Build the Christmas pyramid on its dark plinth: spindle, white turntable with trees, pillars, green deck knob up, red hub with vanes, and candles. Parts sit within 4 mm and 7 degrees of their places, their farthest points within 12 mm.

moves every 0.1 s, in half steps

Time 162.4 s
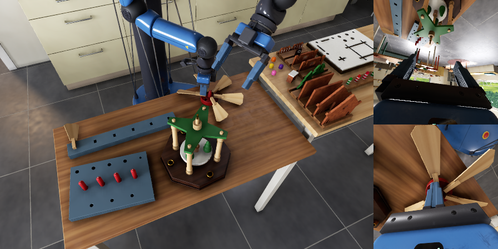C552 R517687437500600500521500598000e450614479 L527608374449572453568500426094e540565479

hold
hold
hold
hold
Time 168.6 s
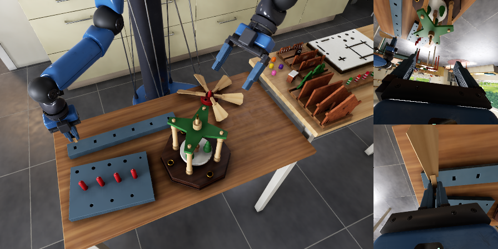C552 R400675376499600500588501547011e435608448 L527608374449572453568500426094e540565479

R584480539503456500500
R590484544500452500500
R593488544500452500500
R592490543503452500500
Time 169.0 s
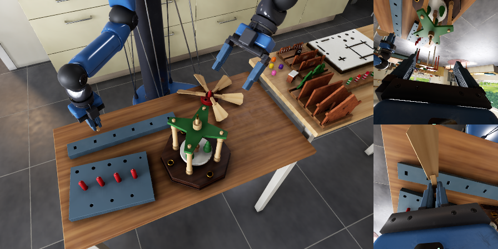C552 R420671385498600500567501574011e444613461 L527608374449572453568500426094e540565479

R590494544503454500500
R593498544502454499500
R593502544502456499500
R593504544500458500500
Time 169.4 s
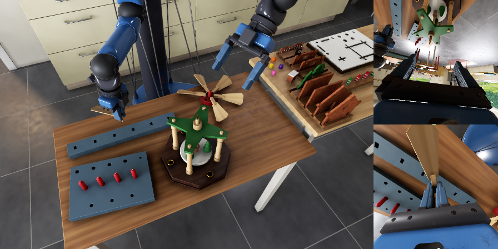C552 R440671395497600501537500593011e449614474 L527608374449572453568500426094e540565479

R593508544499458498500
R592514543500460497500
R592516543502462499500
R593518541500462500500
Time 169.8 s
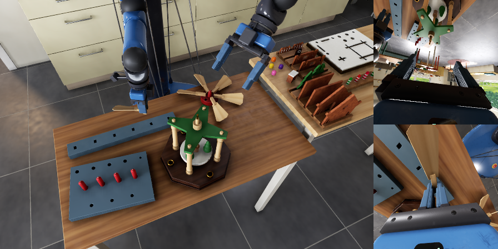C552 R460673404497600500507500600011e449614483 L527608374449572453568500426094e540565479

R593518541499460498500
R592518543500460497500
R593516541500460497500
R595516543502460499500
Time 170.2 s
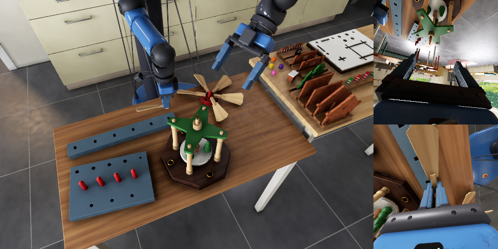C552 R481677414497600498476501597011e446614486 L527608374449572453568500426094e540565479

R595514543502460499500
R593514541502458499500
R593514541500458497500
R592512543500458497500
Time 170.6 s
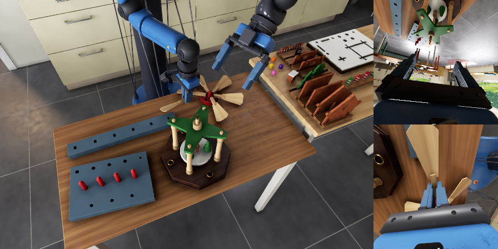C552 R501680423497600498447500585011e447614482 L527608374449572453568500426094e540565479

R585510538502462499500
R574508531502468499500
R555506524500476497500
R536504517500484500500
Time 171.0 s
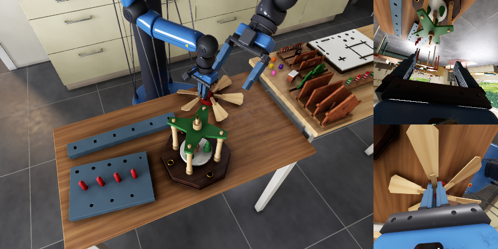C552 R517682431498600497427501569011e452614477 L527608374449572453568500426094e540565479

R519502507500492500500
hold
hold
hold
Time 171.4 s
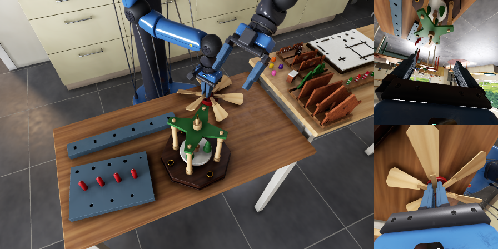C552 R519682431499600497425501566011e454614476 L527608374449572453568500426094e540565479

R498510501
R498522501
R498524501
R500518500
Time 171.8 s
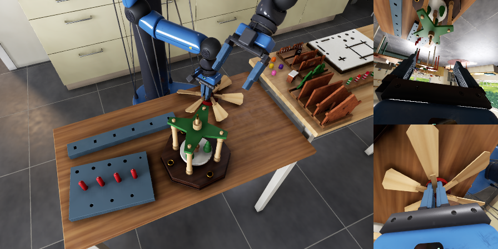C552 R519685432499600498425501566011e454614476 L527608374449572453568500426094e540565479

hold
hold
R499510498
hold
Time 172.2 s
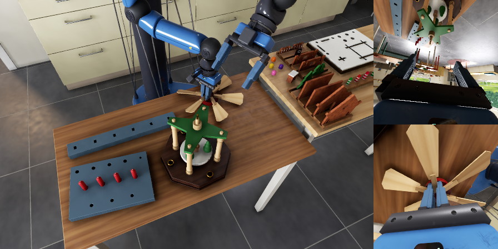C552 R519686432499600497425501566011e454614476 L527608374449572453568500426094e540565479

hold
R499506498
R499502498500500500510
hold
hold
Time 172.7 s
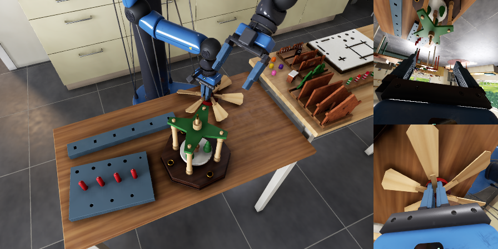C552 R519686432499600498425501566011e454614476 L527608374449572453568500426094e540565479

hold
hold
hold
R500496500
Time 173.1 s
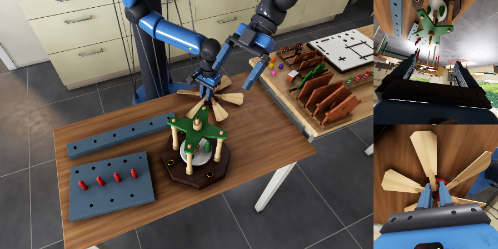C552 R519686431499600497425501566021e454614476 L527608373449572453568500426094e540565479

R501490502
R500484503502500499500
R498482501504500499500
R500486500506500498500
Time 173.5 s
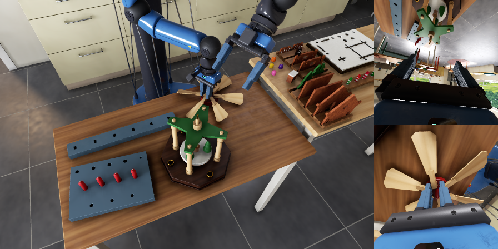C552 R519683432499600499425500566021e454614476 L527608374449572453568500426094e540565479

R500492500
hold
hold
R500500500500500500479
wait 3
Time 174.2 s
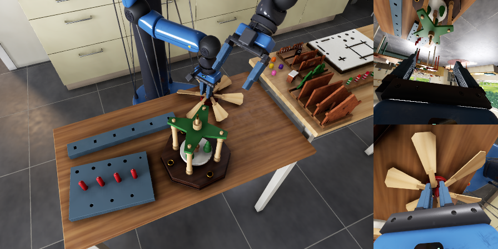C552 R519682432500600500425500566021e454614476 L527608374449572453568500426094e540565479

hold
hold
hold
R500508500
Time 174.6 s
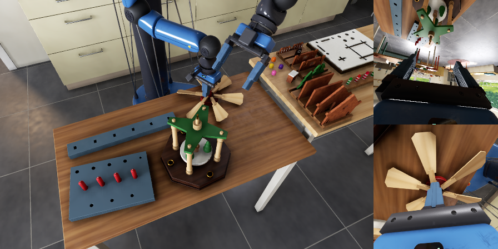C552 R519682432500600500425500566000e454614476 L527608374449572453568500426094e540565479

R500518500
R498526501
R497536500
R493542498
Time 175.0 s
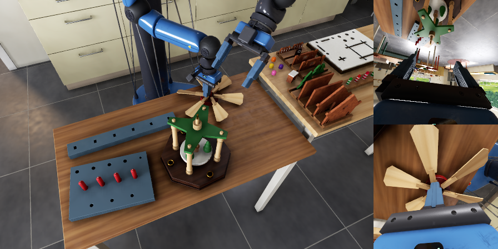C552 R520683432501600500425501566000e454614476 L527608375449572453568499426094e540565479

R492550497
R489550493
hold
hold
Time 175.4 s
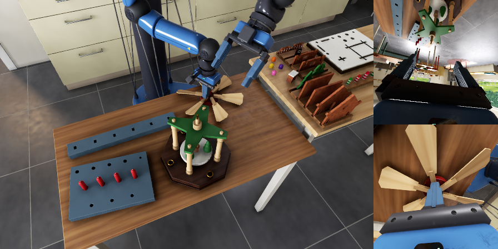C552 R519687433501600501425500566000e454614476 L527608375449572453568499426094e540565479

hold
R498510494 L514490501502498499500
R498500494 L526480506502494499500
R500492494 L536472508503490497500
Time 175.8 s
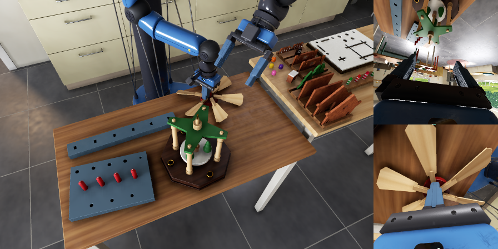C552 R519687432500600501425500566000e454615476 L529606375451573452569500428094e541567480

R500482497500500500537 L539470512503490497500
R500468500500504500500 L530472511503492497500
R500462503500510500500 L520480511
R500468503502524496500 L511488507500498500500
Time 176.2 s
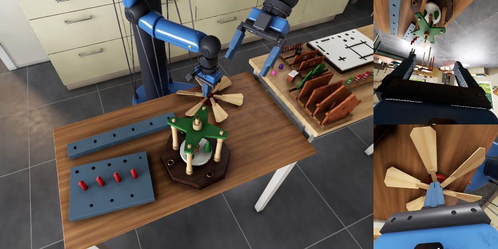C552 R519681432500600501427500569008e454614476 L536600377455575451573500432094e543569482

R500478503505540493500 L503498503500498500500
R501486504506552492500
R501488507508558491500
R502488509505560488500
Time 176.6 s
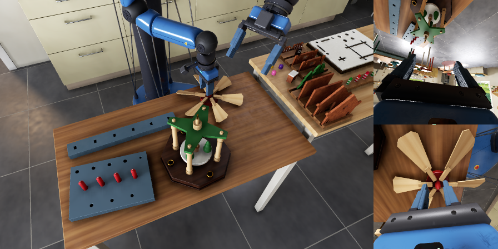C552 R519677433507600504457500590037e451615478 L537600377455575451574500433094e543570482

R505490509502562487500 L500498500
R505492509502562487500
R505494509502562487500
R505496509500562487500
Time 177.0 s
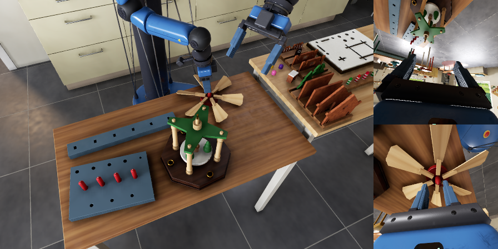C552 R521675435518598500504500600037e445614482 L537600377455575451574500433094e543569482

R505498509497562487500
R505498509497562487500
R505500509497562490500
R505500509495562491500
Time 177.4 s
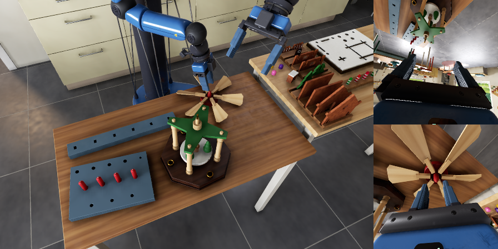C552 R522675437524596487549500587037e439614485 L537600377455575451574500433094e543569482

R505500509493560492500
R502500509493552492500
R500502506495538494500
R500502503497522497500
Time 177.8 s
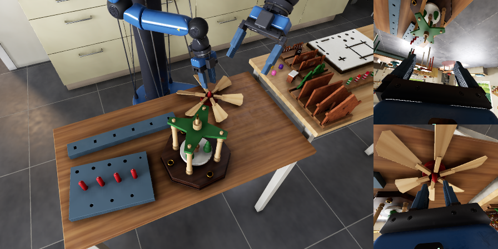C552 R522675438521594473578500562037e436613485 L537600377455575451574500433094e543569482

hold
hold
hold
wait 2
L498500501
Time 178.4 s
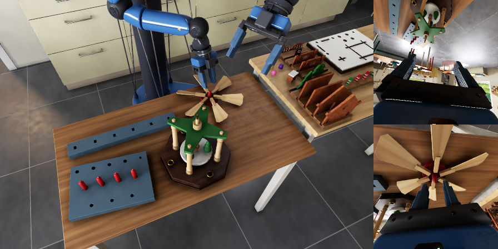C552 R522675438521594472580500560037e436613484 L537600377455575451574500433094e543569482

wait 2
L500498500
hold
R500500500
R502512496
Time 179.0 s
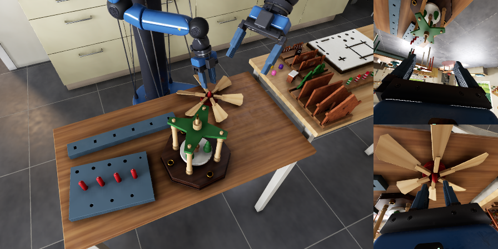C552 R522675438521594473580500560037e436613484 L537600377455575451574500433094e543569482

R504528489
R505536488
R507536489
R507530489
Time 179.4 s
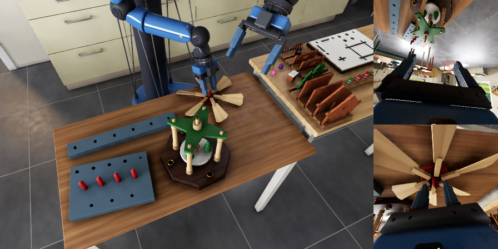C552 R524683435521594473580500560037e439614484 L537600377455575451574500433094e543569482

R505522493
R503512497
R500504500
hold
R500500500501500502463
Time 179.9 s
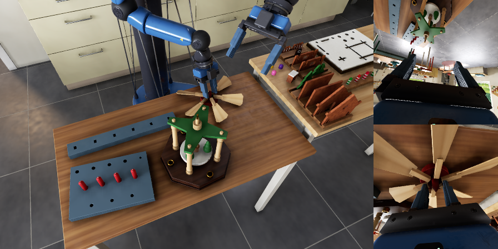C552 R524685435521594473580500560037e441614483 L537600377455575451574500433094e543569482

hold
R500498500500500500500
hold
hold
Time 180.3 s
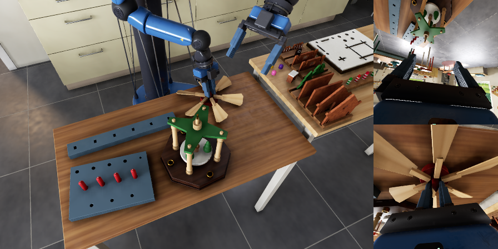C552 R524685435520594473580500560016e441614483 L537600377455575451574500433094e543569482

hold
hold
R500492500
R500480500
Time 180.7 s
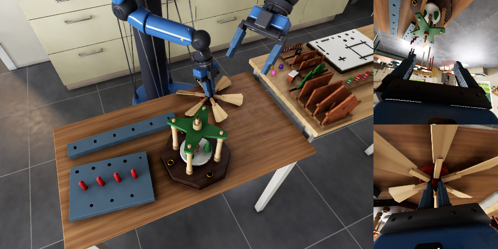C552 R524685435520594473580500560015e441614483 L537600377455575451574500433094e543569482

R497460500499502498500
R492444499499504498500
R482426497496510498500
R475412492495516497500
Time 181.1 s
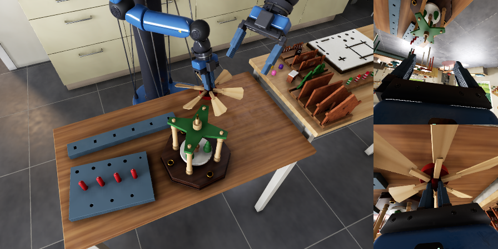C552 R522673434520593471583500556015e438613485 L537600377455575451574500433094e543569482

R470404489493518495500
R467402483492518497500
R468404475493516498500
R470406462493514498500
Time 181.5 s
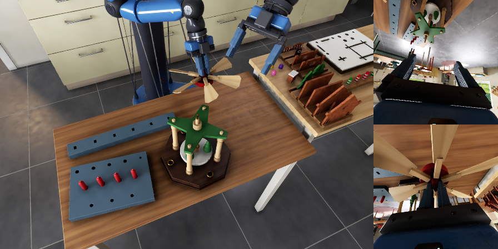C552 R515651431519591464589500545015e434613487 L537600377455575451574500433094e543569482

R473410450495508497500
R474416438496504498500
R477428427
R481438419497496500500
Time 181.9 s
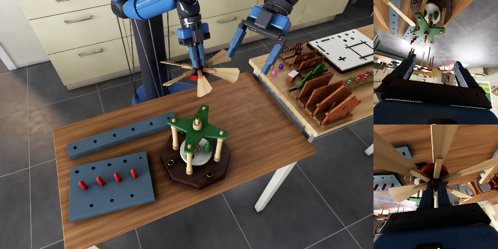C552 R509633418519590461591499542015e441614486 L537600377455575451574500433094e543569482

R484446411497492500500
R489454407498488501500
R493464403501486502500
R494470400501484502500
